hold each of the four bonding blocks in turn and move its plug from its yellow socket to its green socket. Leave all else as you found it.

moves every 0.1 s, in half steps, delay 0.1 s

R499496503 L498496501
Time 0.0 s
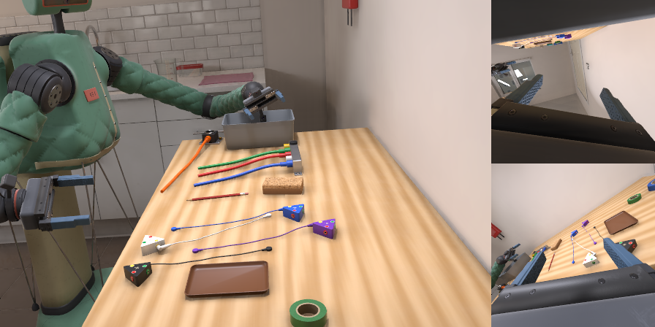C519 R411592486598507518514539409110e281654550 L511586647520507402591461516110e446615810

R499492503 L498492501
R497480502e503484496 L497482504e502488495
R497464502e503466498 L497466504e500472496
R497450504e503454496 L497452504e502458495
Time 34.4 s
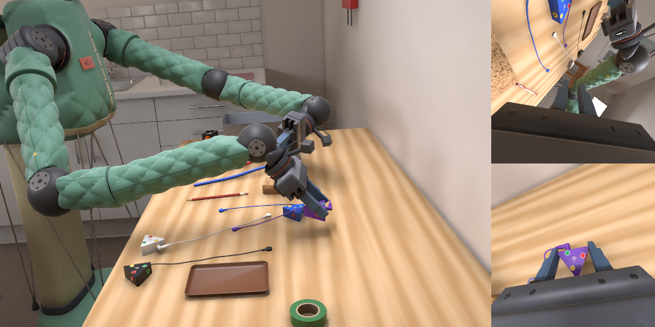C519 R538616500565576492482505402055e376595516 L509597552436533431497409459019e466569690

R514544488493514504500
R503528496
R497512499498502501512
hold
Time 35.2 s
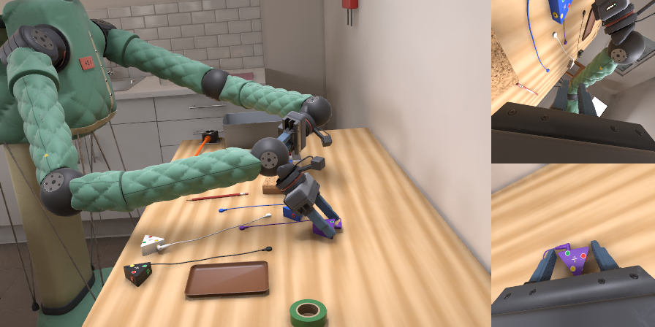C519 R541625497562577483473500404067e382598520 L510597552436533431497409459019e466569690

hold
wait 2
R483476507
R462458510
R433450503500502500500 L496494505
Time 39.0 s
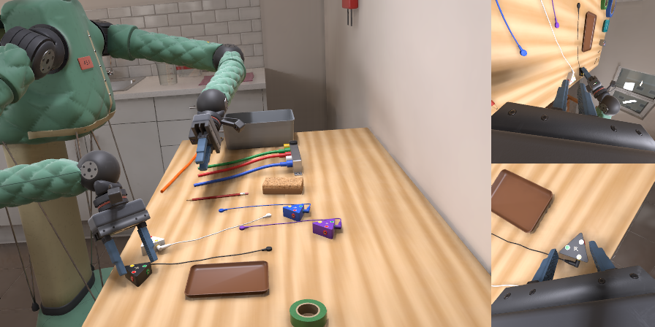C519 R437624464535584459424500435060e293589509 L464596537488554417483416448019e478550709

R500502500
hold
L497498502
R498496501500500500460
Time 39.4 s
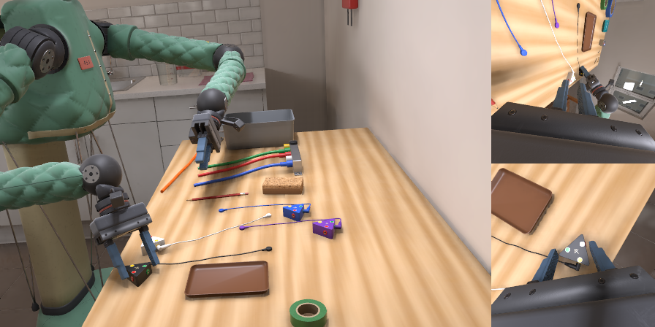C519 R437625463535584459424500435060e294589509 L464596537488554417483416448019e478550709

R499496503500500500460
R499496503500500500460
R497496504500500500460
R497492504500500500490
R500470512505500497490
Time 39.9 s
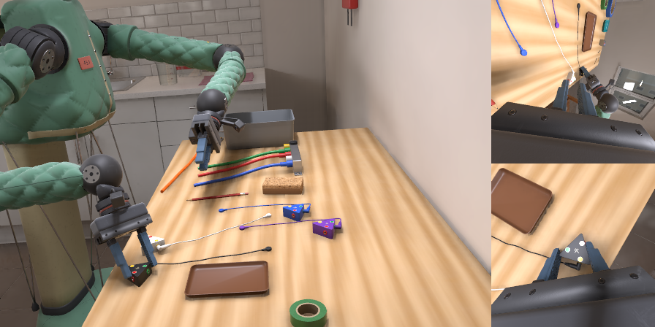C519 R437625463535584459424500435048e294589509 L464596537488554417483416448019e478550709

R504446523515500494490
R510436547526502493500
R517440571532502491500 L494496501499498498500
R520452585533502489500 L474498490502492495500
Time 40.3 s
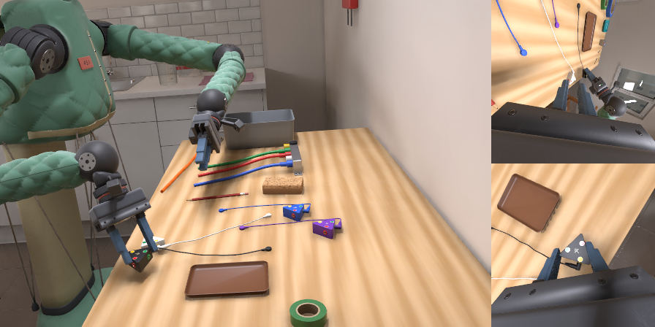C519 R439617468538587467424509436048e295589509 L464596537488554417483416448019e478550709

R519464592534502488500 L449502478503488489500
R519474592534502488500e524528510 L426504466502484483500
R519480592535502489500e526532513 L419508461503480480500
R522484593535502489500e529538518 L421510453503476480500
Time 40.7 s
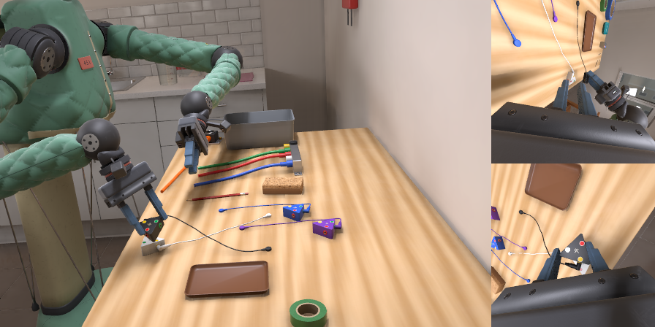C519 R443610486545589487424530442048e298595511 L456597533498556417481418446019e476552703

R522486593534502488500e527544524 L433514446503476480500
R519490583531502490500 L458520450501482486500
R515492567526502493500 L484522459501490490500
R508494539 L502514478e481506467
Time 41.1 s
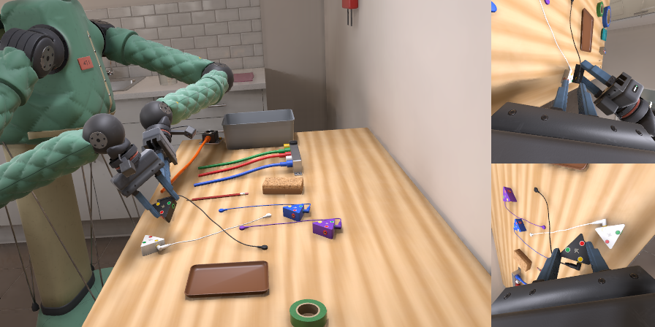C519 R448608506552585510427550454048e303605517 L442601521518556419479422441019e465566686

R503496517505500497500 L502504492e491498480
Le495498487
hold
L497496502
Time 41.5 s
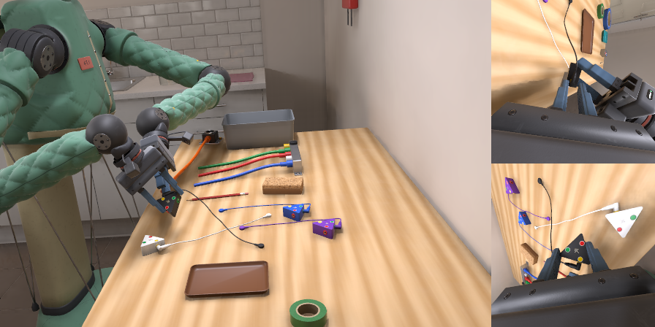C519 R449608510553584513427553457048e303606518 L443603518520556420479422441019e465565685

hold
hold
hold
hold
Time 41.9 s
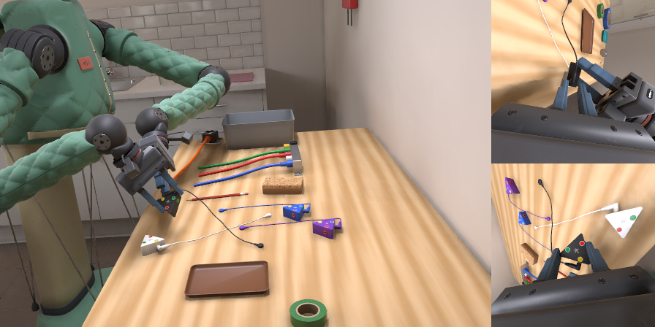C519 R449608509553584513427553457048e303606518 L443603518520556420479422441019e465566685

hold
hold
L502508487498496497500
L507518476497492495500
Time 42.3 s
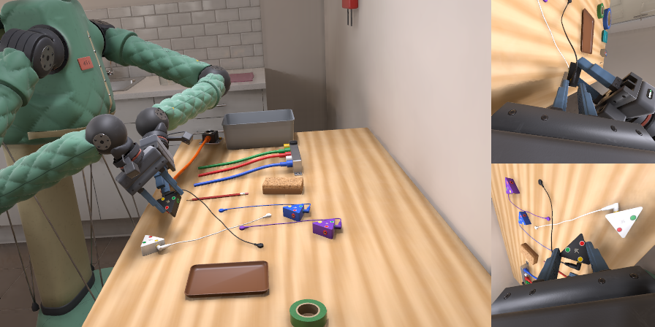C519 R449608509553584513427553457048e303606518 L443603518520556420479422441019e465566685

L505516476497492495500
L502506487
hold
L499496503
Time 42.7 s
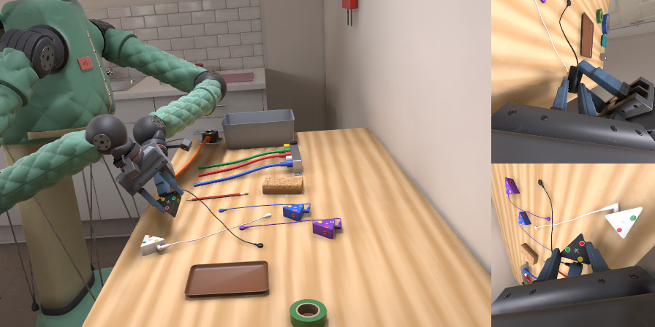C519 R449608509553584513427553457048e303606518 L444606514525554420479422441019e461570681

L499496503500500500481
hold
hold
hold
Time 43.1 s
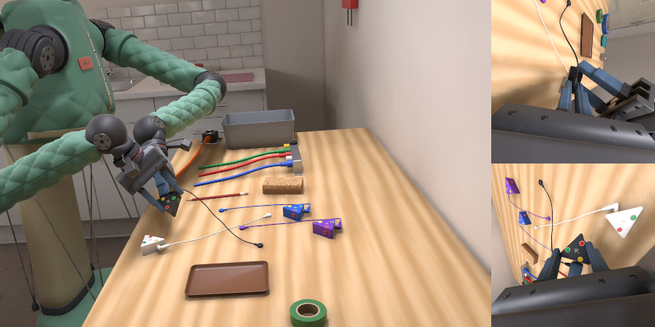C519 R449607509553584513427553456048e303606518 L444606514525554420479422441008e461570681

L497496504
L497492511e501492497
L494486517
L491478528
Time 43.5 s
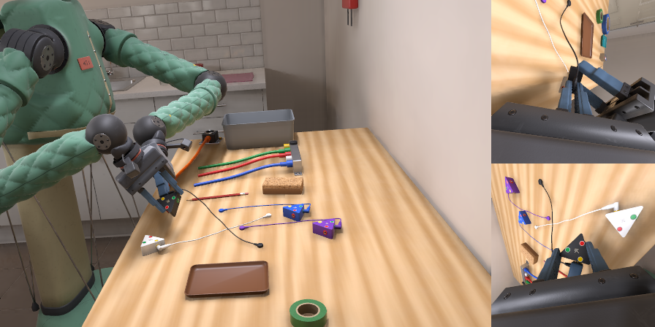C519 R449607510553584514427553457048e303606518 L444606514525554420479422441008e461569681

R497498499497500499500 L486474537501502502500
R497496506495492496500 L491474542499510507500e524480530
R496494514492484490500 L500478541502518515500
R495494519489478485500 L508480539502524520500
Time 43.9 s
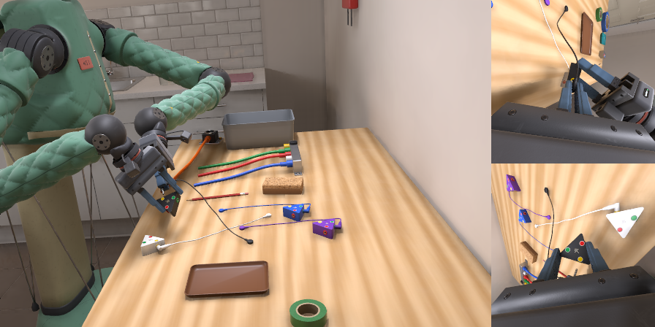C519 R449607510554583514430554453048e302606518 L443602521520555419479421442008e465567686

R494494522489476484500 L510480538501528522500
R492494523489474484500 L512482537502530524500
R494494522489474484500 L515484535502530524500
R493496520489474485500 L518488529503528521500e518448515
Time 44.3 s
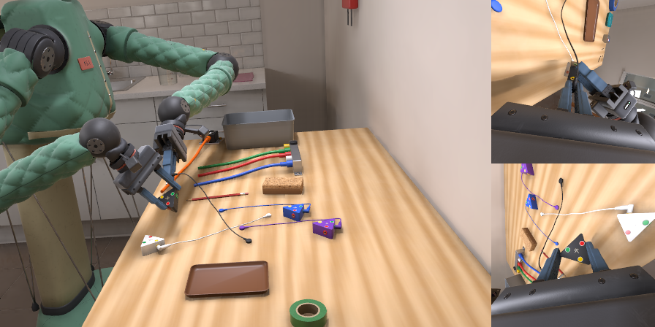C519 R448607514561578517446556437048e298608521 L445599529495558418481419444008e473556696

R493496520489474485500 L520490523500526521500e503506514
R493494520489476485500 L519494517500528521500e490556510
R494494522489476484500 L516498516499530519500
R494496522489474484500 L512500514499530519500
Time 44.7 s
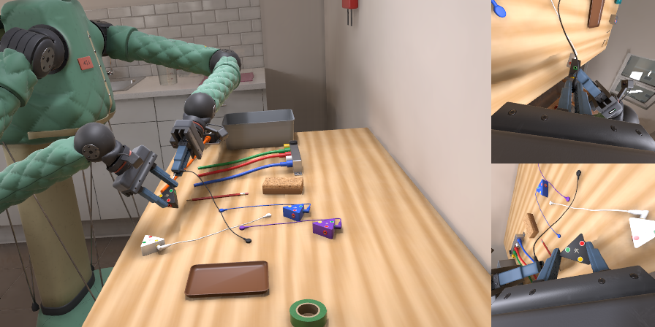C519 R447607518565572523465555425048e294610524 L449598533470556423482417447008e475553701

R494494522489474484500 L512502509499530519500
R491494521489474484500 L507504505501532518500
R491494521489474485500 L503506501500532516500
R491496521489474485500 L500508500500532516500
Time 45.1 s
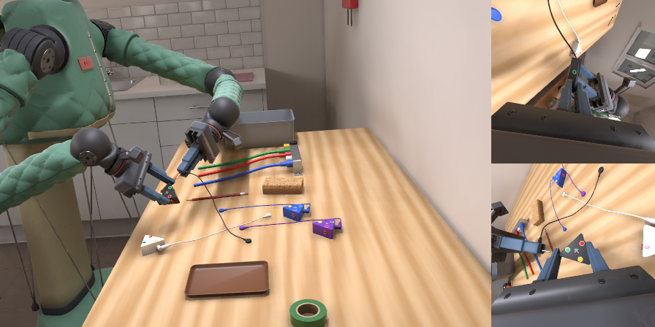C519 R446606522568567529486551415048e291612527 L452599534447551432482415451008e469570699

R494496522489474484500 L496510497500532516500e461522430
R493496520489476485500 L494508497501528513500
R495494516493480488500 L489506497501524511500
R495494512495488491500 L490504499501516506500
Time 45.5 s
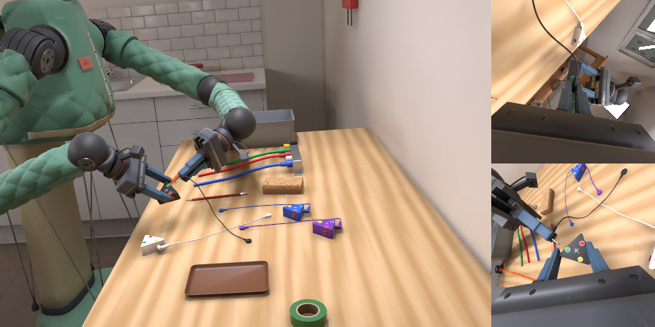C519 R444606526569562537507545411048e289613529 L451601533428544445481413455008e463575688

R497496506498494497500 L493502499
L497500502500502500500
hold
R499496503 L499496503
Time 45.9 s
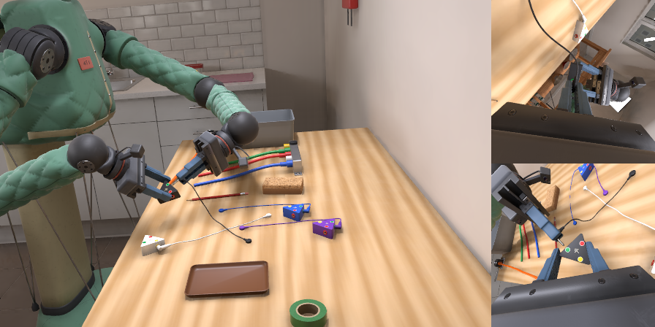C519 R444606527569561539512544411048e289613529 L450602533424542450481412456008e460575684

hold
hold
L496498500
L495498498502498499500
L492500498
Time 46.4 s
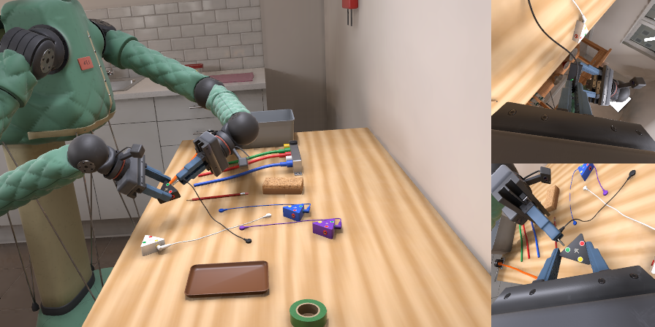C519 R444606527569561539512544411048e289613529 L450603532425542450481413456008e460575683

R497496502 L491500496
L487502493
L484504493
hold
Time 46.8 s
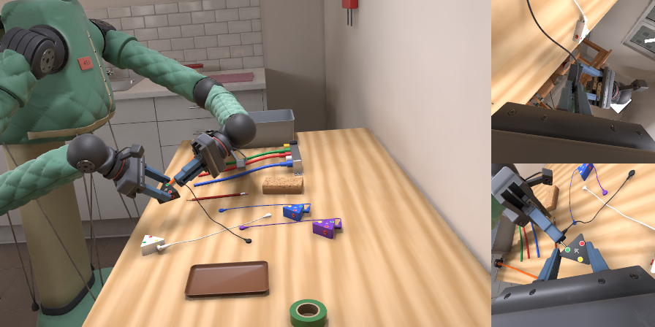C519 R444606527569561539512543411048e289613529 L449604531425543450481413455008e459576682

L492500498
R500494504499500498500
hold
hold
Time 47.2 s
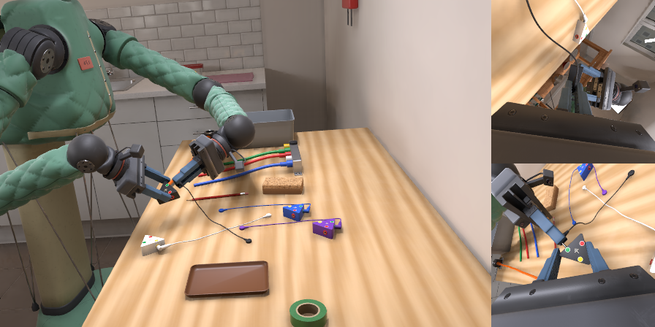C519 R444606527569562538512543410048e289613529 L448604531425543450481413455008e459576682

L485502494498498501500
L478508489
L474508487497498504500
L474508487
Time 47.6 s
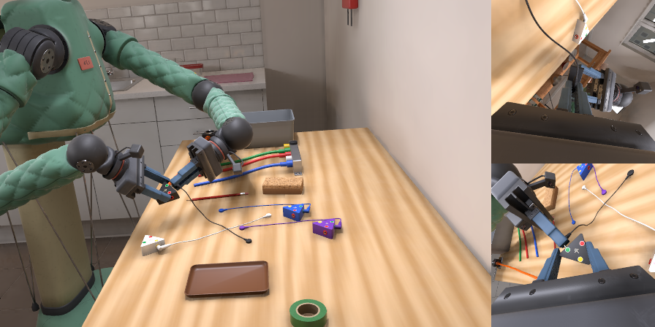C519 R444607526569562538511542410048e289613529 L446605530425542449482412455008e458577682

L478508489498500501500
L482504492
L491498500501500497500
L505490509503500496500e503480489
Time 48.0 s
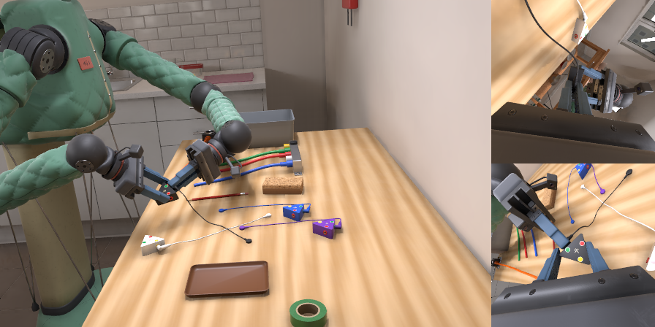C519 R443607526568563538511542410048e288612529 L445606529424540449483412456008e457579681

L509490511503500496500e503482489
hold
hold
L502494503500500500511
hold
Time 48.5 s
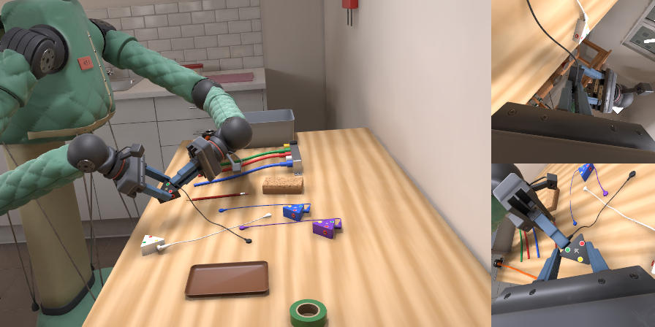C519 R444606527569561539512543411048e289613529 L446605530425542449481413455008e458576681

hold
hold
hold
L509490511
